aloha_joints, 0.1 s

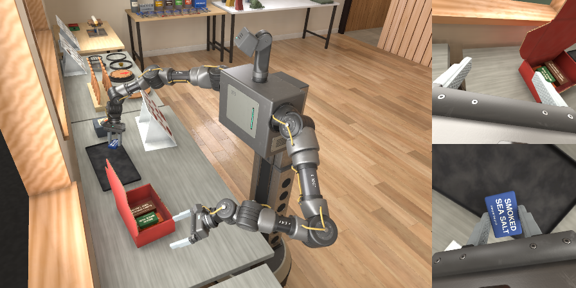R joints 76 58 -107 48 -52 24 45, 540 -622 68, 20 18 -96, 68 -73 0, 49. L joints 27 51 -31 119 -36 -31 72, 583 250 225, 76 -45 -46, -51 -86 0, 110. Torso joints 795. Base. Camera 885 946 1125, -45 -68 -57, -84 54 3
[0.463, 0.894, -0.540, 2.071, -0.628, -0.546, 1.252, 1.00, 1.327, 1.020, -1.864, 0.841, -0.902, 0.427, 0.783, 0.45, 0.795, 0.000, 0.000, 0.000]

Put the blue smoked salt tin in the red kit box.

[0.461, 0.895, -0.539, 2.073, -0.627, -0.547, 1.251, 1.00, 1.348, 1.049, -1.842, 0.903, -0.924, 0.384, 0.817, 0.36, 0.795, 0.000, 0.000, 0.000]
